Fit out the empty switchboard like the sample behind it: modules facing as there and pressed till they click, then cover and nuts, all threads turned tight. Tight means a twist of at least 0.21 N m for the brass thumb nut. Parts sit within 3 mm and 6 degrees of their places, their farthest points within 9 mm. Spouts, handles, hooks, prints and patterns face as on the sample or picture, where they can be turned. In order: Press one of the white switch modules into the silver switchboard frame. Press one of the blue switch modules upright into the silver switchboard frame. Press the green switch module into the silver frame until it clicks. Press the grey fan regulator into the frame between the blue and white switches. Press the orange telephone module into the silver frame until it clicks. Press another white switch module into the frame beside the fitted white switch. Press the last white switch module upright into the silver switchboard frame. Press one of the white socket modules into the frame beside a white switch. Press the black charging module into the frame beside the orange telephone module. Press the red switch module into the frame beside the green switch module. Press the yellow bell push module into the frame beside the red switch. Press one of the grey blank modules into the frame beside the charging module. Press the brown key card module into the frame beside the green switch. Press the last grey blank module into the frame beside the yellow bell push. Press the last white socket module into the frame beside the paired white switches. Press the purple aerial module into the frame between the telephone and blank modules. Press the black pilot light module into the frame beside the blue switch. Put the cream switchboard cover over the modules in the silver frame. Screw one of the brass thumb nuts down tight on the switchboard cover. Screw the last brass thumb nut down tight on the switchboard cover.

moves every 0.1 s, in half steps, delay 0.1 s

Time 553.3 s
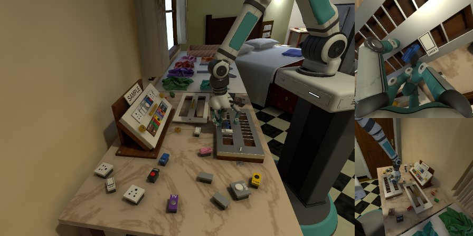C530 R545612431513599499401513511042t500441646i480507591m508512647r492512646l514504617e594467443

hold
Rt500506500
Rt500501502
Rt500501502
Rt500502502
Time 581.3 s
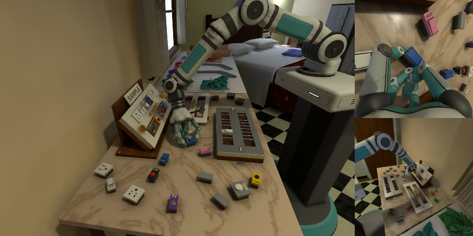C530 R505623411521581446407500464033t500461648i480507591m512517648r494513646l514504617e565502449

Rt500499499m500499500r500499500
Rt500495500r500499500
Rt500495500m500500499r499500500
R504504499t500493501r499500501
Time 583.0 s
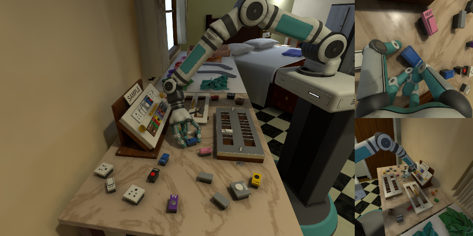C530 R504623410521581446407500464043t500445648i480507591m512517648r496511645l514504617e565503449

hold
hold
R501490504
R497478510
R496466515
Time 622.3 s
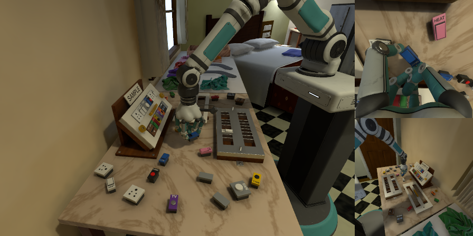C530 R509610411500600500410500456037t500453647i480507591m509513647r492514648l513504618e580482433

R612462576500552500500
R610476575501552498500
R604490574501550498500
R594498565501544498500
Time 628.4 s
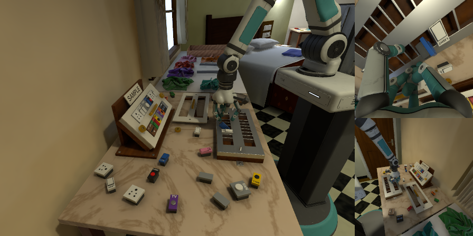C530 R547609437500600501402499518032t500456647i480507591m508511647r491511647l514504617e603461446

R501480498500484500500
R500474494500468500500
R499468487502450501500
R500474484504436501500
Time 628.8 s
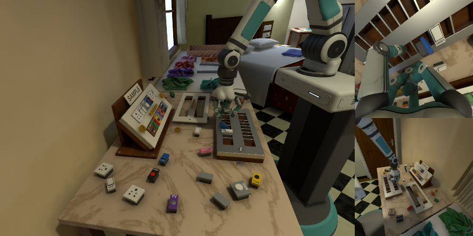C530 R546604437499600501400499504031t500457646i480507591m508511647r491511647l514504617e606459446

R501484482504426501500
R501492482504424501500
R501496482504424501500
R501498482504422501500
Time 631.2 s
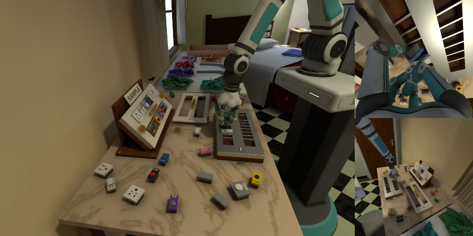C530 R545607424491600500500500400031t500457646i480507591m508512647r491511647l514504617e606460441

R501512504
R501506504
hold
R501500502
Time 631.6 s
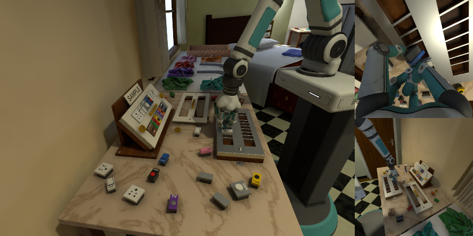C530 R545610424491600500500500400031t500457646i480507591m508511647r491511647l514504617e603461440

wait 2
Rt500502501
Rt500501502
Rt500501502
Rt500502502
Rt500503501
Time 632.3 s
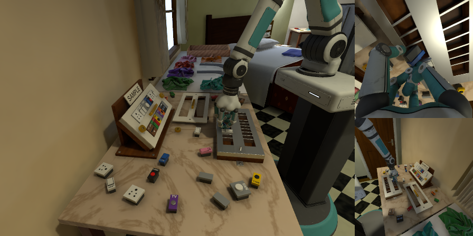C530 R545610424491600500500500400030t500458648i480507591m508511647r491511647l514504617e603462440

Rt500505500
Rt500506499m501501500
Rt500506499
Rt500506499
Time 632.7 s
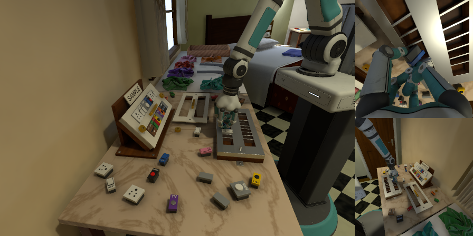C530 R545610424491600500500500400027t500464648i480507591m508512647r491511647l514504617e603462440

Rt500505499
Rt500505499m500499500
Rt500507498m499499500
Rt500507498m499498500
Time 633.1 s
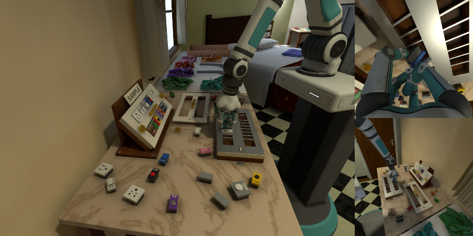C530 R545610424491600500500500400024t500469648i480507591m509512647r492511647l514504617e603462440

Rt500507498
Rt500507498m499499500
Rr501499500
Rr501498499
Rt500507498r501497499
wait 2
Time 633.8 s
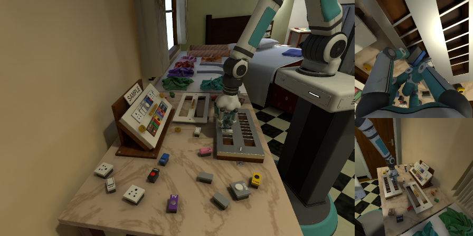C530 R545610425491600500500500400024t500470648i480507591m508512647r492512647l514504617e603461440

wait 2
R500498500
R500496500
R502490501
R501486502t500507498r500499499
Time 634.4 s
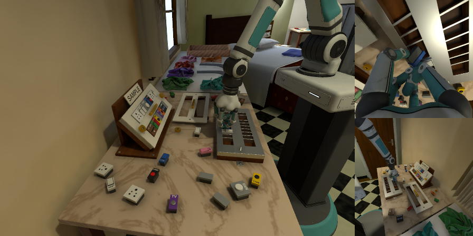C530 R545610424491600500500500400024t500471648i480507591m508513648r492512647l514504617e603461440

R501478502t500507498r499498499
R501468502t500507498
R501464502t500507497r500496498
R501466502t500507498r500494498
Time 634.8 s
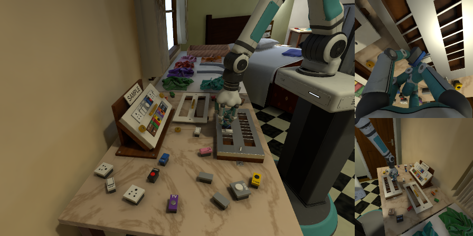C530 R545604424490600500500500400025t500472649i480507591m508515648r491514648l514504617e607459442

R501478502m499497499
hold
hold
hold
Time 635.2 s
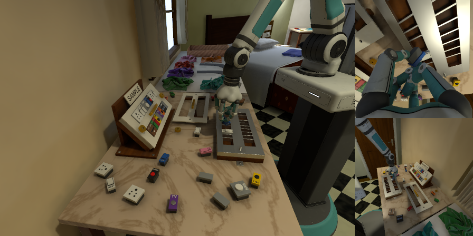C530 R545601424490600500500500400025t500472649i480507591m507515648r490513648l514504617e610457443

R499498502500502500500
R496496499500508500500
R486494496499524498500
R477494494496542493500
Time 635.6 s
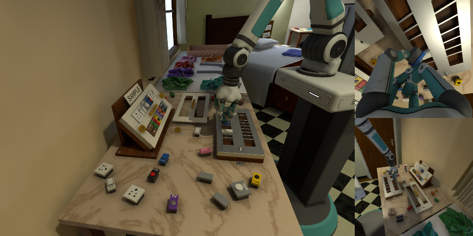C530 R544600424491600500494500400025t500472649i480507591m507515648r490513648l514504617e610458442

R466494489494558490500
R458494487492570490500
R456498486490576491500
R456504486489576493500
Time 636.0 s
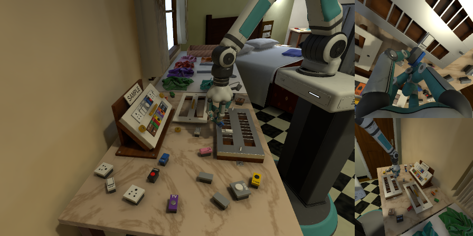C530 R536599421498600498449498414025t500472649i480507591m507515648r490513648l514504617e604461441

R456512486488576492500
R456518486487576494500
R458520487486576498500
R458518487485576500500
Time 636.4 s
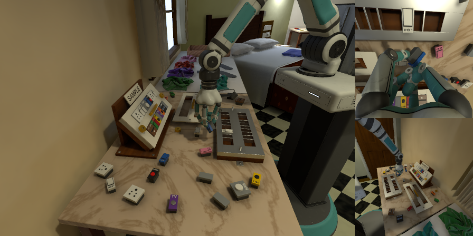C530 R526603417500599490410495457025t500472649i480507591m507515648r490513648l514504617e595466441

R456518486487576503500
R458518487486574505500
R459518485486574507500
R461518485488576507500
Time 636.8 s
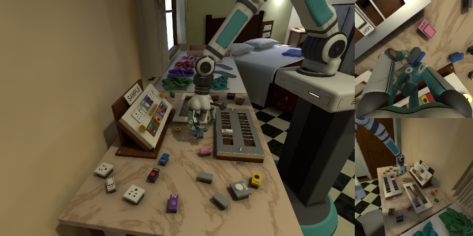C530 R515607413489598482401492515025t500472649i480507591m507515648r490513648l514504617e590471440

R462518486490572508500
R462516486491566510500
R468516487493558511500
R474516489494550509500
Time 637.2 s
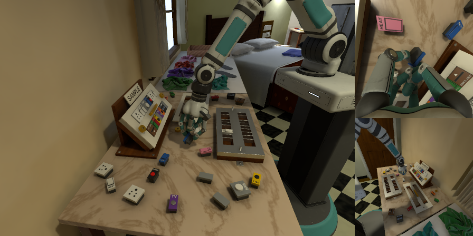C530 R506612410475596485423490563025t500472649i480507591m507515648r490513648l514504617e587474438

R481514493496536507500
R490510497499520504500
R498504501499508502500
hold
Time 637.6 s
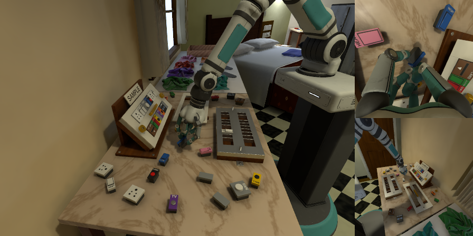C530 R502615408468594490440488579025t500472649i480507591m507515648r490513648l514504617e585477434

hold
R501500502
R501510502500502500500
R501522502
R502522501
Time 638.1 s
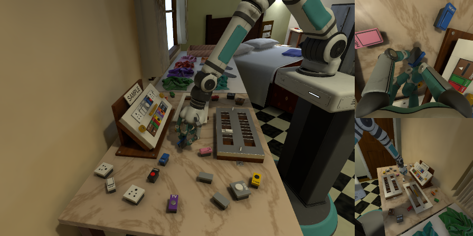C530 R502616408468594490441488580025t500472649i480507591m507515648r490513648l514504617e584478434

R502516501
R501510502
R501508502
hold
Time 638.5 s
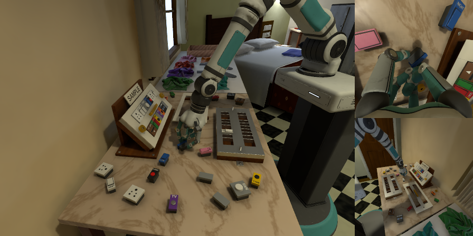C530 R502620408468594490441488580025t500472649i480507591m507515648r489513648l514504617e582480433

hold
hold
Rt500497499m501502500r499502500
hold
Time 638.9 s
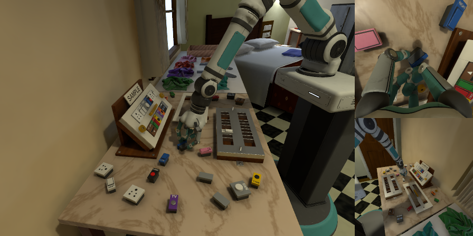C530 R502621408468594490441488580025t500472649i480507591m507515648r489513648l514504617e582481433

Rt500497499
Rt500496500m502501500r498502500
Rt500496500m503501500r499502500
Rt500496499m503500500r499502500
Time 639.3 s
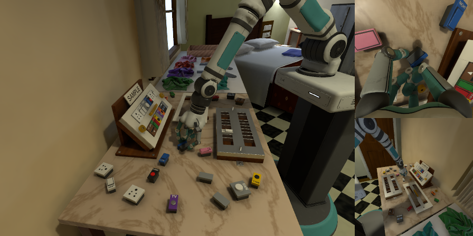C530 R502621408468594490441488580031t500467648i480507591m508517648r488515648l514504617e582481433

Rt500496499m503500500r499502500
Rt500496499m503501500r499502500
Rt500496499r499502500
Rt500495500r499502500
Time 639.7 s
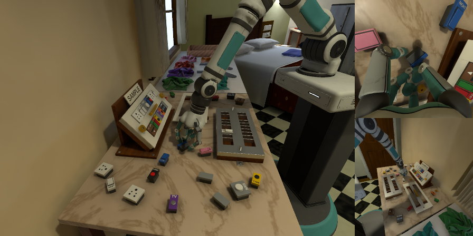C530 R502621408468594490441488580037t500463647i480507591m512517648r487517648l514504617e582481433

Rt500495500m502502500
Rt500494500r500500499
Rt500494500
R503490503t500494500m500500499
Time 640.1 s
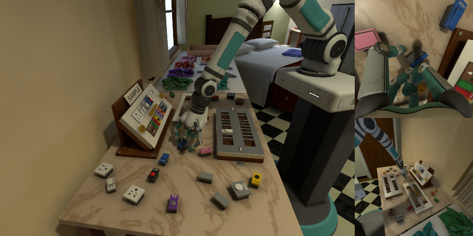C530 R502621408468594490441488580044t500456647i480507591m514519648r486518647l514504617e582481433

R507482504t500494500
R511472505t500494500m500499499
R511466505501496498500t500494500
R503470503502482494500
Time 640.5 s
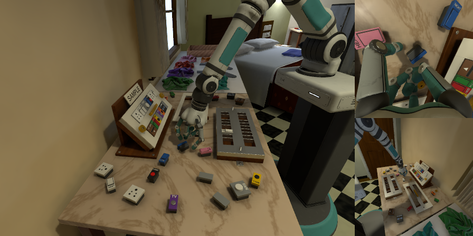C530 R504617409468594490441488580049t500448647i480507591m513518647r486518647l514504617e584478434

R494480500505466491500
R488486499502456492500
R488488499499450496500
R490488499497446497500
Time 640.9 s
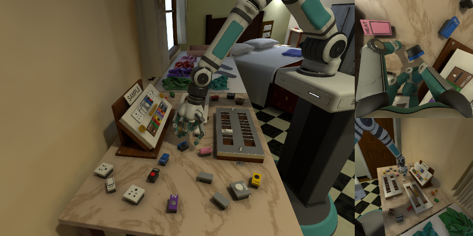C530 R502613408476596484421491561050t500446647i480507591m514518647r486518647l514504617e584477436

R487492501495444496500
R487496501492442498500
R485498500488436499500
R484502498484428498500
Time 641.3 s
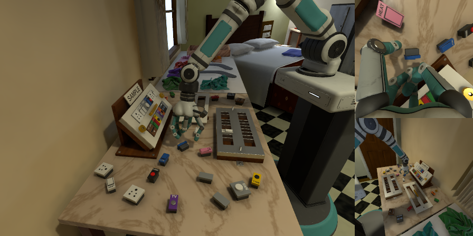C530 R500612407488595472403494522050t500446647i480507591m514518647r486518647l514504617e580480439

R482506499483424495500
R480510497482426491500
R482510497482432491500
R488508499484444489500
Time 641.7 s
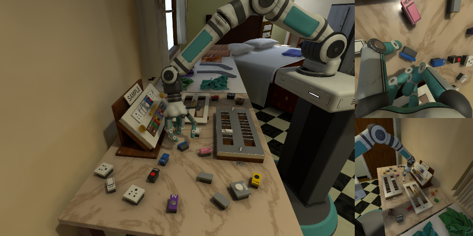C530 R496613406513590459406499467050t500446647i480507591m514518647r486518647l514504617e570493443

R492506500490458491500
R494504498493470494500
R498502499495482496500
hold
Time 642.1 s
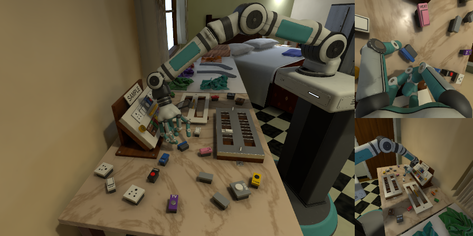C530 R494615405531586459420500440050t500446647i480507591m514518647r486518647l514504617e563509443

hold
R502498501
hold
hold
R508516492
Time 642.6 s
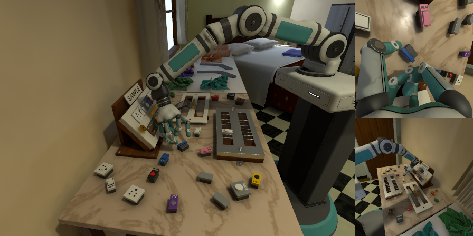C530 R494615405532586459420500439050t500446647i480507591m514518647r486518647l514504617e563510443

R514534485
R514532485
R510518492
R505508497
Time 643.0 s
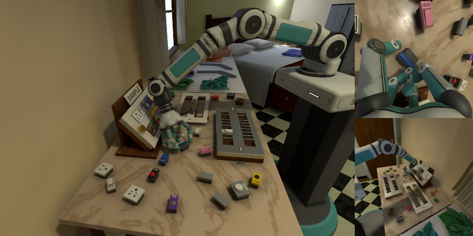C530 R497621403532586459420501439050t500446647i480507591m514518647r486518647l514504617e562512441

hold
R502498501
hold
Rt500506499m499499500r501499500
Rt500506500r502499500
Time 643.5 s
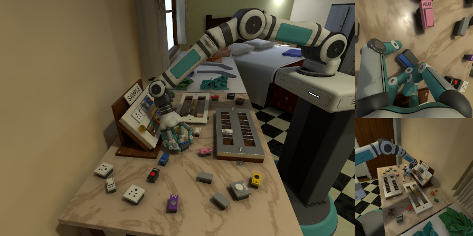C530 R497622402531586459420500439050t500446647i480507591m514518647r487518646l514504617e562513441

hold
Rt500504500m499499500r501498500
Rt500504500m499499500r501498500
Rt500504500m499498500
Rt500504500r501498500
Rt500504500m499498500
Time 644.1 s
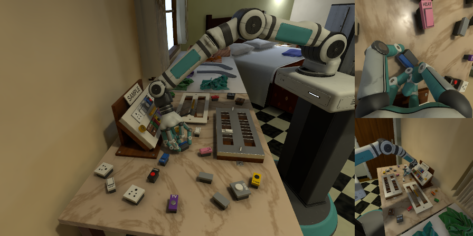C530 R497622402531586459420500439040t500455647i480507591m512516647r489515647l514504617e562513441

Rt500504500m499499500r501498500
Rt500505499m498499500
Rt500506499m499499500
Rt500507498m499498500
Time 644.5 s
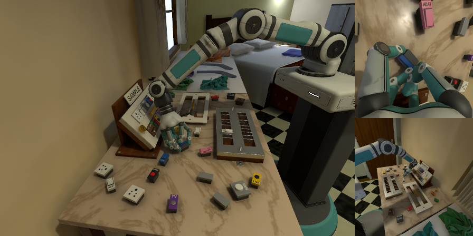C530 R497622402531586459420500439037t500458647i480507591m511515647r489515647l514504617e562513441

Rm499498500r500497500
R502496501t500506499r499497500
R502484501m499498500
R502474501501500502500
